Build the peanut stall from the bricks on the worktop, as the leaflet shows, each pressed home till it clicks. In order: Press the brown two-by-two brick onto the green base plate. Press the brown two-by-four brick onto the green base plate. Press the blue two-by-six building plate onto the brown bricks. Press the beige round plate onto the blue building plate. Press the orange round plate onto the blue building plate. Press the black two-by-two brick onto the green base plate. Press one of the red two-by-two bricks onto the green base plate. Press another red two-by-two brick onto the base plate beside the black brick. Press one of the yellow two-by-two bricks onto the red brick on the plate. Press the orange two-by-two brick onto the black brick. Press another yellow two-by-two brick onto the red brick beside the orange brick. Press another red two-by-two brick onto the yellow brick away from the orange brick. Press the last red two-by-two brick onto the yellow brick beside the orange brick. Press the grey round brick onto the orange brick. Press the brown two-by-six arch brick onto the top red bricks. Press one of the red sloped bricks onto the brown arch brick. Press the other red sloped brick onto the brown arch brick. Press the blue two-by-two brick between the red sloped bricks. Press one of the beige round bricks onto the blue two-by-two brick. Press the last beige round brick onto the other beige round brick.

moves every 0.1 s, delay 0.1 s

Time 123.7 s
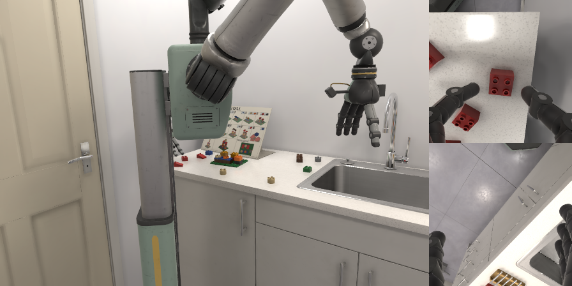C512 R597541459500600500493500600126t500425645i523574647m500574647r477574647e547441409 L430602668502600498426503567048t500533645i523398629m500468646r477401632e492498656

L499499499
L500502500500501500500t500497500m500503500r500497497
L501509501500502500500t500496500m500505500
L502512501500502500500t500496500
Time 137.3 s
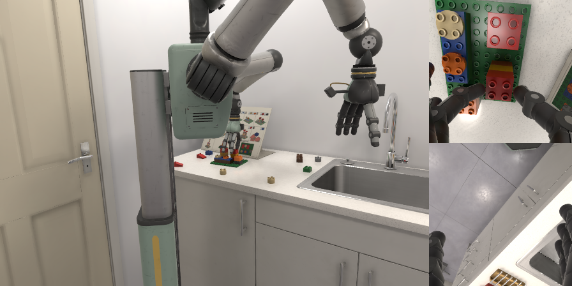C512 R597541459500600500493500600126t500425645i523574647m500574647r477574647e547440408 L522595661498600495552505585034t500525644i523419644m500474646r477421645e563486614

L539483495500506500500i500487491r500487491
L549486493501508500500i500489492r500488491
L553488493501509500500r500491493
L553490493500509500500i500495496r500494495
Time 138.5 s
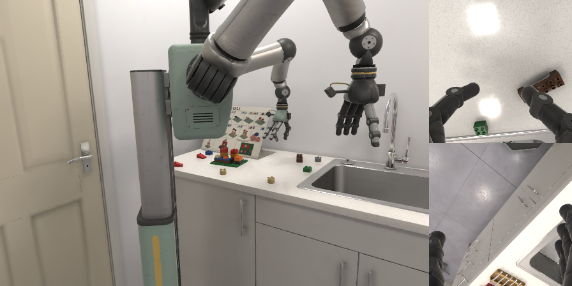C512 R597541459500600500493500600126t500425645i523574647m500574647r477574647e547440408 L586583654496600497579504561048t500534644i523397629m500468646r477398629e571477590

L552493494501510499500
L552494494500509499500
L553494494500509499500
L551494495500509499500
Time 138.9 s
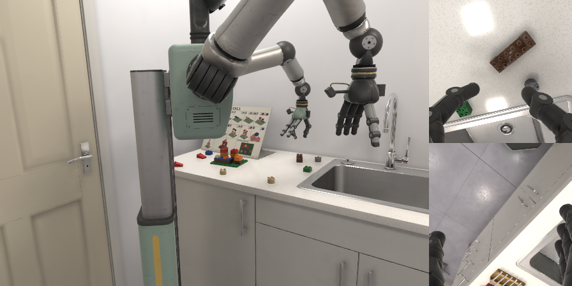C512 R597541459500600500493500600126t500425645i523574647m500574647r477574647e546440408 L610580651496600498587504549048t500534644i523397629m500468646r477398629e571480595

L540495496500507499500
L527495497500505498500
L513496498
hold
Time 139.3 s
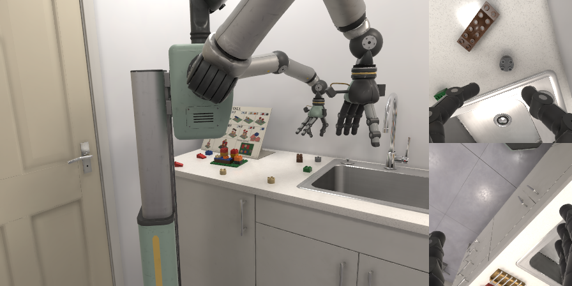C512 R597541459500600500493500600126t500425645i523574647m500574647r477574647e546440408 L628579650496600499592504540048t500534644i523397629m500468646r477398629e567489608

hold
hold
hold
hold
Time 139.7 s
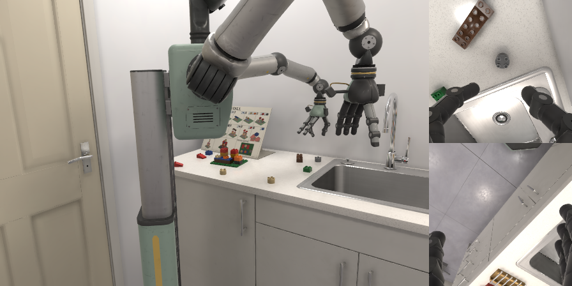C512 R597541459500600500493500600126t500425645i523574647m500574647r477574647e546440408 L629578649497600499592503539048t500534644i523397629m500468646r477398629e566490609

hold
L497500498
hold
L497499498
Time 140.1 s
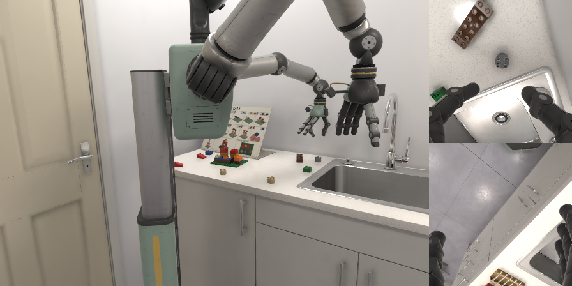C512 R597541459500600500493500600126t500425645i523574647m500574647r477574647e546440408 L629579649497600499592503539048t500534644i523397629m500468646r477398629e567490609

hold
hold
R499501500 L498501499
R499507500e503508502 L498506499e500509501
R499515499e502517502 L497514499e500516500
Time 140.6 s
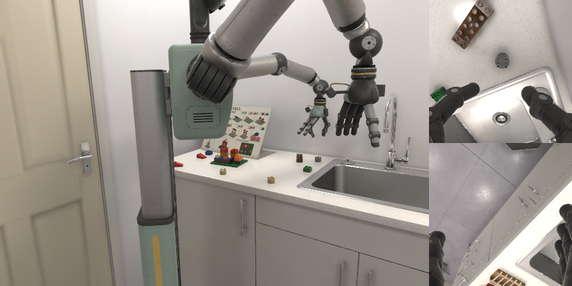C512 R597542459500600500493500600126t500425645i523574647m500574647r477574647e547441408 L629579649497600499592503539048t500534644i523397629m500468646r477398629e567490609

R499522499e502523502 L498522498e500524501
R499526499e504525502 L498526498e500529502
R499526499e505524502 L498525499e500528502
R498523499e503522502 L497522499e499525502
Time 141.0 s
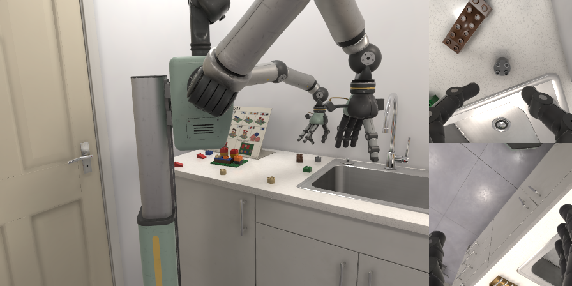C512 R597552459500600500493500600126t500425645i523574647m500574647r477574647e547449408 L629589649497600499592503539048t500534644i523397629m500468646r477398629e567498608

R498519499e502520502 L497518499e499523502
R498519499e502521502 L497519498e499524502
R498519499e502522502 L498519498e499524502
R499516499e501521502 L499516499e499522502
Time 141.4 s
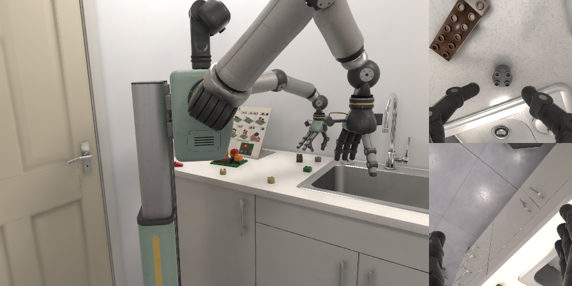C512 R597561459500600500493500600126t500425645i523574647m500574647r477574647e547458408 L629599649497600499592503539048t500534644i523397629m500468646r477398629e567508608

R499509499e500515502 L498508499e499515502
Le499508502
hold
hold
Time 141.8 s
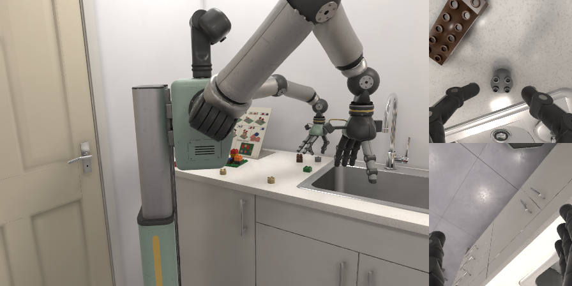C512 R597565459500600500493500600126t500425645i523574647m500574647r477574647e546464408 L629602649497600499592503539048t500534644i523397629m500468646r477398629e567513608

R499501500
hold
L499504498t500497500m500503500
L500511497t500496500m500504500
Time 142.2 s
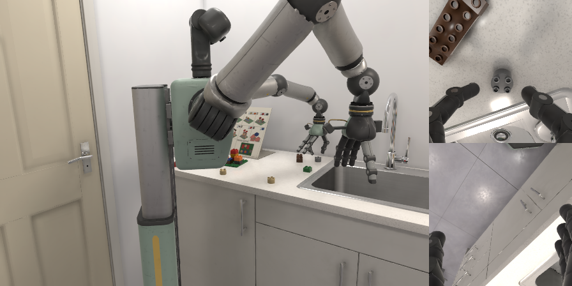C512 R597565459500600500493500600126t500425645i523574647m500574647r477574647e547464408 L629602649497600499592503539048t500534644i523397629m500468646r477398629e567513608

L500515496m500505500
L499514497t500496500m500504500
L498510498t500496500m500504500
L498504499t500496500m500504500
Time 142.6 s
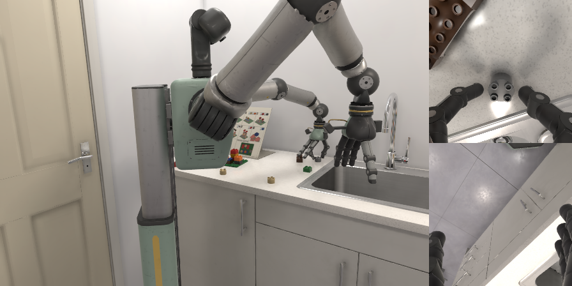C512 R597565459500600500493500600126t500425645i523574647m500574647r477574647e547464408 L629608649497600499592503539039t500530644i523397629m500473646r477398629e567517609

Lt500496500m500504500
L498499498t500496500m500504500
Lt500496500m500504500
Lt500496500m500504500
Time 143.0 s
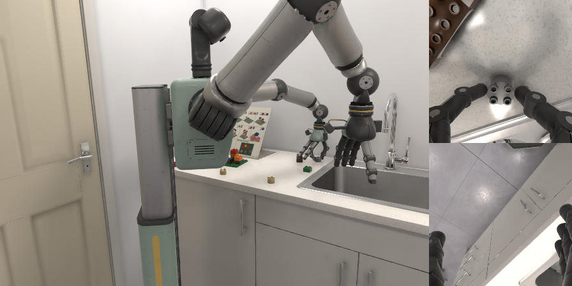C512 R597565459500600500493500600126t500425645i523574647m500574647r477574647e547464408 L629609649497600499592503539030t500525644i523397629m500477646r477398629e567518609

Lt500497499m500506498
L493494498500502500500t500486495i500503502m500522491r500505504
L483484498500504500500t500477490i500506505m500535482r500506505
L471478497501507500500t500474488i500508506m500538479r500506505
L459478496501510500500t500473488i500506505m500538479r500506505
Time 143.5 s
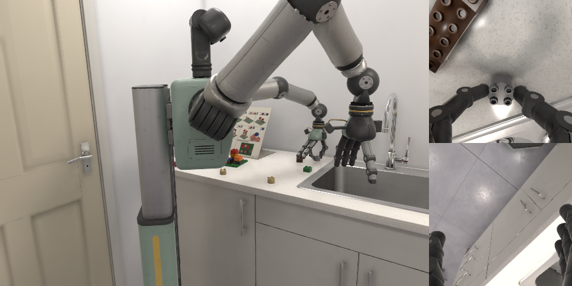C512 R597565460500600500493500600126t500425645i523574647m500574647r477574647e547464408 L627607649497600499593503537025t500523644i523402633m500480645r477401632e568514605

L452480495500512500500t500474489i500504503r500506505
L447483496500514500500i500502501r500507505e504477467
R499499500 L445487497500515501500r500507504e501479473
L443490497500514501500i500501501r500506504e500485478
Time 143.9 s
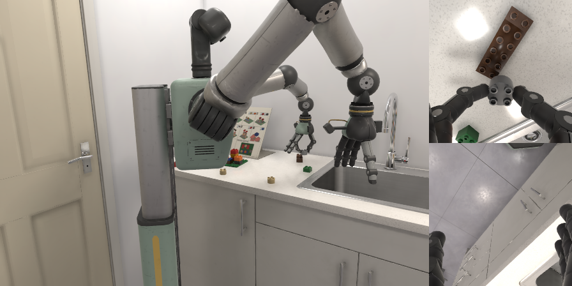C512 R597565459500600500493500600126t500425645i523574647m500574647r477574647e547464408 L608598647498600500598502520025t500522644i523410639m500480645r477408638e572502586

L444492497500514501500i500504502r500506504e499487483
L444492497500515501500r500506503e499490487
L444492497500515501500r500503501e498491492
L443493497500515501500i500504502r500501500e496488496
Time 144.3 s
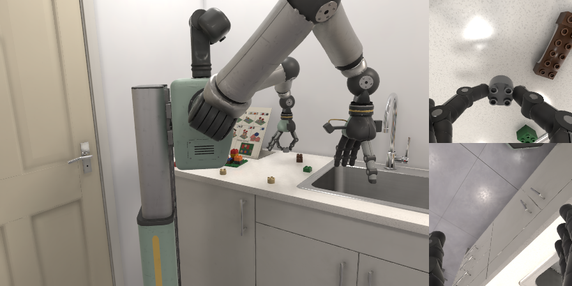C512 R597565459500600500493500600126t500425645i523574647m500574647r477574647e547464408 L584594646498600501600502498025t500522644i523414642m500480645r477416643e572496577

L445494497499515501500i500505502r500503501e497491499
L444494497499516500500e498496503
L445495497500515500500i500504502r500504502e499500505
L445495497500515501500e499500509
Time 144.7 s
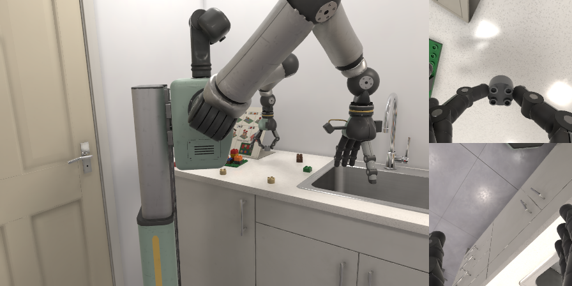C512 R597565459500600500493500600126t500425645i523574647m500574647r477574647e547464408 L560591645499600501597502475025t500522644i523419644m500480645r477419644e571492577

L445496497500515501500e494490515
L444499497500515500500e491488522
L449501497500514500500e493495523
L462505498500511501500
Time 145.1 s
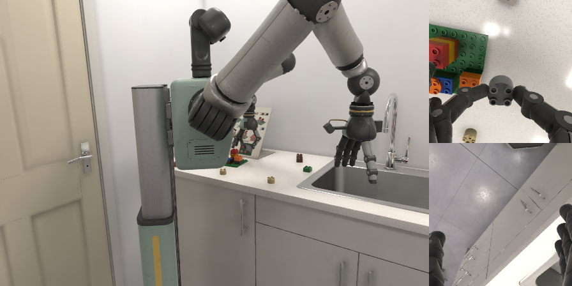C512 R597565459500600500493500600126t500425645i523574647m500574647r477574647e547464408 L537590644499600501589501455025t500522644i523421645m500480645r477422645e568488583

L477507499500507501500
L490505499
L497503499
L499501499
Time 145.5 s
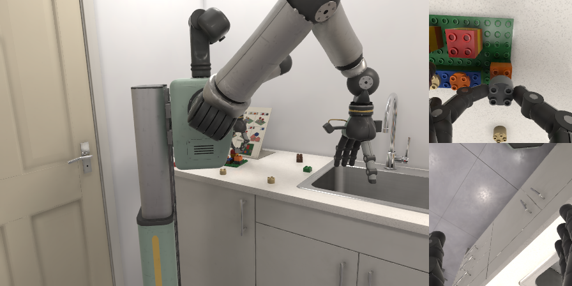C512 R597565459500600500493500600126t500425645i523574647m500574647r477574647e547464408 L526592644499600501583502445025t500522644i523421645m500480645r477422645e568490590

hold
hold
hold
hold
L500499500
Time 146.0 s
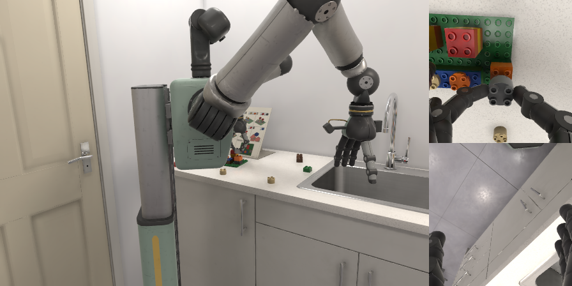C512 R597565459500600500493500600126t500425645i523574647m500574647r477574647e547464408 L526593644498600501584502445025t500522644i523421645m500480645r477422645e568490590

L500499500
hold
hold
L499506501500499501500
